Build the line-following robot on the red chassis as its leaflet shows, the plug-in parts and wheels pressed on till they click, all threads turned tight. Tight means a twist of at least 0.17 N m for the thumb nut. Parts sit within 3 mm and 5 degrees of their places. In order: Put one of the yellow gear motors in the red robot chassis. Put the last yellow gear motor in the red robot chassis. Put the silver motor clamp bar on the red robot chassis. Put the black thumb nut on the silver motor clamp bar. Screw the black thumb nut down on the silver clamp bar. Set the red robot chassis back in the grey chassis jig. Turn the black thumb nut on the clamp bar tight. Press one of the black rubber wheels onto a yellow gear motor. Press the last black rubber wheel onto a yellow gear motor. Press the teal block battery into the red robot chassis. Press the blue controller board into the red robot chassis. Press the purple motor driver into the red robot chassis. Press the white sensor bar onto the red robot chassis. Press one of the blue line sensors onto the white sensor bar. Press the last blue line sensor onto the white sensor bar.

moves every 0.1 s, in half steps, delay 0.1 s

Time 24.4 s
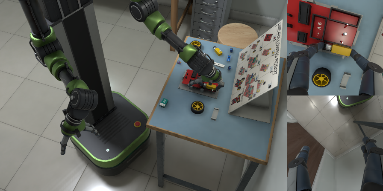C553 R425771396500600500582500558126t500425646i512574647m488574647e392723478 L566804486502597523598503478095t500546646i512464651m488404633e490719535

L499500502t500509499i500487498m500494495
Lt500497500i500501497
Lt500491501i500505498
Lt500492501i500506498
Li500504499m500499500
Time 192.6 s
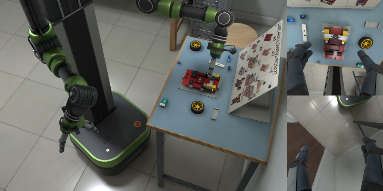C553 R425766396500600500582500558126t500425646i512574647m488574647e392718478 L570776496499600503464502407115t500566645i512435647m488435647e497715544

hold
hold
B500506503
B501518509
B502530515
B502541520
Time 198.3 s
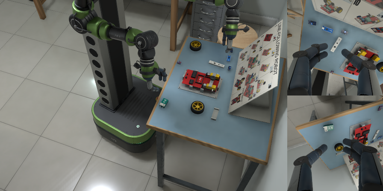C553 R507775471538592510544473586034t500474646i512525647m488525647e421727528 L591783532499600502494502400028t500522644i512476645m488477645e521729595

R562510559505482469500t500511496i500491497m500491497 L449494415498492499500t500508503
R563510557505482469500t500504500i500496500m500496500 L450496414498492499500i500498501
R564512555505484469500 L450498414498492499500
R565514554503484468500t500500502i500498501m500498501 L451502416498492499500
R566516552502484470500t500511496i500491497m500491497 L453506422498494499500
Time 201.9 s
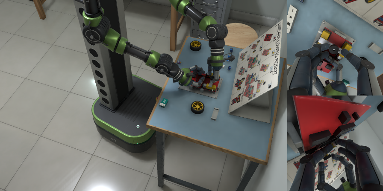C553 R559802503578545543478455587011t500486645i512514647m488514647e437730515 L572796495500600501506501400029t500523645i512478647m488478647e521726582

R496512503
Rt500497501
Rt500496502
R495510504t500495502
hold
Rt500493503
hold
Rt500492503
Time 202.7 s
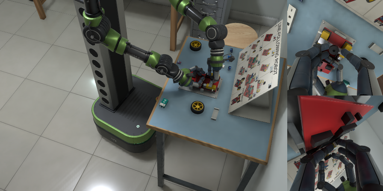C553 R560803502579545542478456587009t500488644i512514647m488514647e438730515 L572796495500600500506500400029t500523645i512478647m488478647e521726582

Rt500491503
hold
Rt500490503
L502500501
Rt500489504
Rt500489504
Rt500488504
hold
Rt500487503
hold
Lt500495500i500505500m500505500
Rt500486504 L499502502
Lt500495500i500505500m500506500
Rt500486504 Lt500495500i500505500m500506500
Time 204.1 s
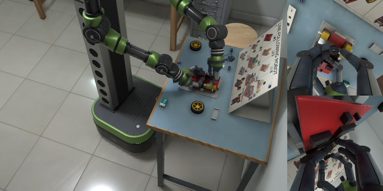C553 R559803503579545542478456587010t500487645i512514647m488514647e438730515 L572797495500600500506500400022t500520645i512481647m488481647e521726582

Rt500485504 Lt500495500i500505500m500501500
Lt500499499i500502499m500502499
Lt500496498i500503498m500505498
Rt500485504 Lt500493496i500506497m500507497
Lt500494498i500504498m500506498
Rt500484504 Li500504499
L500500500498502499500
L500500500498516499500
Rt500483504 L500500500499532502500
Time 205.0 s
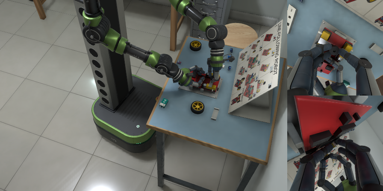C553 R559802503579545542478456587011t500486645i512514647m488514647e438730515 L572797495500600500506500400017t500517645i512483646m488483647e521726582

L500500500500558500500
L500500500502580501500t500494498i500505498
L500500500500596500500
Rt500483504 L500500500499602502500t500493497i500506498m500506498
L499500502499604502500
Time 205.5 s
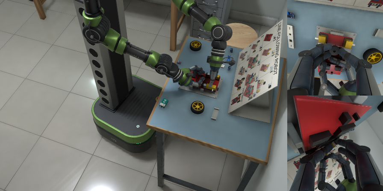C553 R559802503579545542478456587011t500486645i512514647m488514647e438730515 L572797496501600501465501406016t500517645i512484646m488484646e526724578

L499500502499604502500t500492497
Rt500482504 L499500502499604502500m500506498
L499498502502604501500
L499498502502604501500
L499500502502604501500
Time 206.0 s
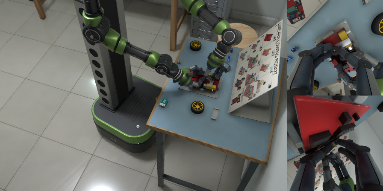C553 R559802503579545542478456587011t500486645i512514647m488514647e438730515 L572797496501600499410500456016t500517645i512484646m488484646e535717568

L499500502502604501500
L499500502502604501500
Rt500481504 L501498503502604501500
L501498503502604501500
L501498503502604501500
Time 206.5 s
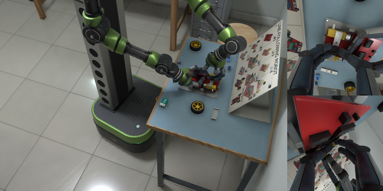C553 R559802503579545542478456587011t500485645i512514647m488514647e438730515 L572797496501600500404501529016t500517645i512484646m488484646e542706554

L501498503502602501500
L501498503502588501500t500493498i500505499m500505499
L501498503500572500500
L499500502500546500500t500495499i500504499m500504499
L499500502
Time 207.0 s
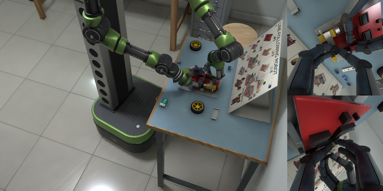C553 R559802503579544543478456587011t500485645i512514647m488514647e438730515 L572797496500600500444500583016t500517645i512484646m488484647e543697544

hold
Rt500481504
hold
hold
L500500500500514500500
L502500501500532500500
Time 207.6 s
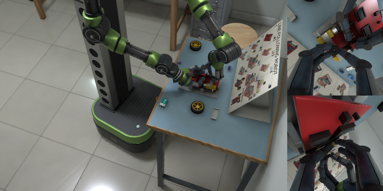C553 R559802503579544543478456587012t500485645i512514647m488514647e438730515 L572797496500600500452500588017t500517645i512483647m488484647e542697544

L502500501500558500500
L502500501500580500500
L502500501500594500500
L502500501501600498500
L502500501501600498500t500493497i500506498m500505498
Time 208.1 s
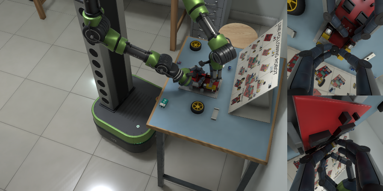C553 R559802503579544543478456587012t500485645i512514647m488514647e438730515 L572797496500600499492501600017t500517645i512484647m488484647e537701546

L502500501501602498500t500492497m500506498
L502500501501602498500i500507498
L502500501501602498500t500494498i500506498m500505498
L502500501501602498500t500495499i500505499m500504499
L502500501500602500500
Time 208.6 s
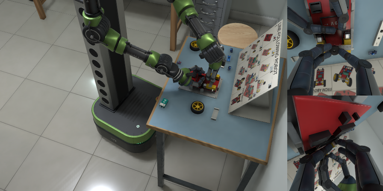C553 R559802503579544543478456587012t500485645i512514647m488514647e438730515 L572797496500600500561500579016t500517645i512484646m488484646e527713556

L500500500500602500500
L501500498498602499500t500494498i500506498m500505498
L501500498499602497500i500505498
L500500500499602497500t500493497
L500500500498600499500t500495498m500504499
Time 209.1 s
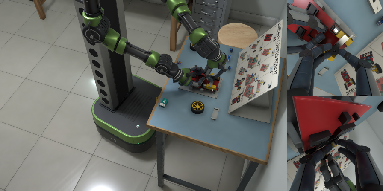C553 R559802503579544543478456587012t500485645i512514647m488514647e438730515 L573797496499600500598501517016t500517645i512484647m488484646e521722569

L500500500500598500500t500494498
Rt500482505 L501500498498586499500t500493498i500505498m500505499
L501500498498570499500t500492497i500506498m500506498
L502500501498544499500t500493498m500505498
L502500501t500495498i500504498m500504498
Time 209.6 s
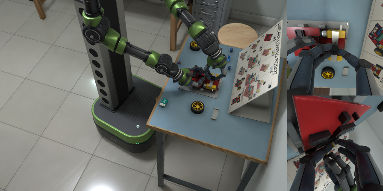C553 R559802503579544542478456587012t500484646i512514647m488514647e438730515 L572797496500600500588500453016t500517645i512484646m488484647e518726579

L502500501500508500500
Rt500483503 Lm500504499
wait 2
L500500500t500498499i500503499m500502499
Rt500483503 L500500500500496500500t500501500i500501500m500500499
L500500500500492500500t500502500i500498500m500499500
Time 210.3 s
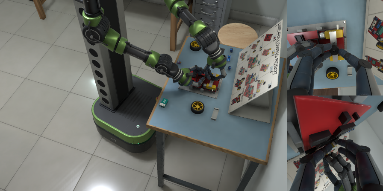C553 R559802503579544542478456587012t500485646i512514647m488514647e438730515 L573797496500600500583500445017t500517645i512483646m488483647e518726580

L502500501500480500500t500503500i500497500m500497500
L502500501500446500500t500503500i500496500m500496500
L501500503500408500500t500503500
L501498503500382500500m500497500
L502496501500370500500t500502500i500498500
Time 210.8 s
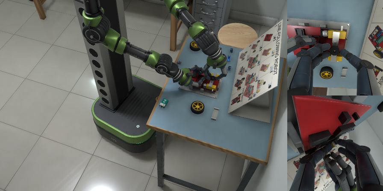C553 R559802503579544542478456587012t500484646i512514647m488514647e438730515 L572797496499600500595500469025t500521645i512479646m488479646e518725577

Rt500484503 L502496501501366498500
L502498501503364499500
L501498503503364499500
L499498502502366501500
L498498504502366501500
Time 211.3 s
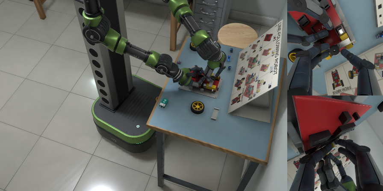C553 R559802503579544542478456587012t500485645i512514647m488514647e438730515 L573797496500600499580501559028t500523645i512478646m488478647e524717562

L498498504502366501500
L498498504504364502500
L498498504503364504500
L498496504501364503500
L498496504501366503500
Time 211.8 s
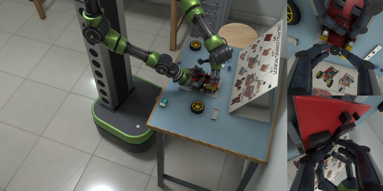C553 R559802503579544542478456587012t500485645i512514647m488514647e438730515 L572797496501600499496501600029t500523645i512478646m488478647e536703547

L499498502501366503500
L497498501499364502500
L497500501499364502500
L497500501499364502500
Rt500483504 L498498499498366504500
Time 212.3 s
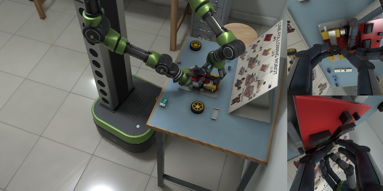C553 R559802503579544543478456587012t500485645i512514647m488514647e438730515 L572797496501600500415501553029t500523645i512478646m488478647e542702550

L498498499496366503500
L500500500497366501500
L500500500497364501500
L500500500497364501500
Rt500484504 L499500497497364501500
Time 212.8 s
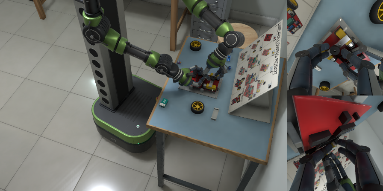C553 R559802503579544543478456587012t500485645i512514647m488514647e438730515 L572797496501600501408501460029t500523645i512478646m488478647e536716566

L501500498497366501500
L501500498496368498500
L501500498496382498500
L501500498496404498500
L501500498496438498500
